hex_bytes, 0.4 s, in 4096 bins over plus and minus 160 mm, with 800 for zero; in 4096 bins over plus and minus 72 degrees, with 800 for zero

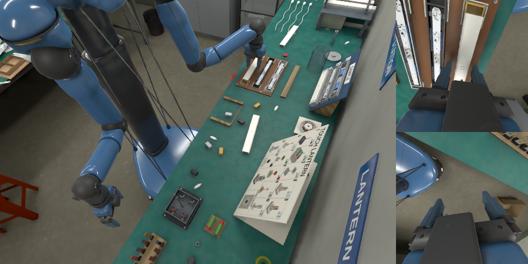R -407 840 223, 0 100 -5, 8 -5 -100, 94. L 197 866 973, 0 100 0, -87 0 50, 48. Base. Camera 908, -10 83 55, 99 12 0

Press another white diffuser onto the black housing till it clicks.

8008008008008008000005F853C70C8007FF85F7DF800800800
